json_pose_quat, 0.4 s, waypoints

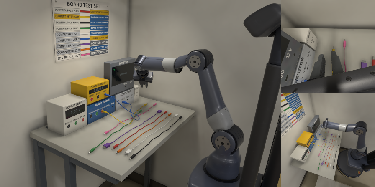R 622 -207 152, 24 -61 -75, -93 -37 0, 17. Base. Camera -85 1008 569, 49 -81 -32, -85 -53 6
{"arm": {"position": [0.622, -0.207, 0.152], "rotation": [0.199, 0.775, -0.523, 0.292], "gripper": 0.017}, "base": [0.000, 0.000, 0.000]}

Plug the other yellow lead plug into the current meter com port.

{"arm": {"position": [0.633, -0.246, 0.046], "rotation": [0.243, 0.690, -0.630, 0.262]}}
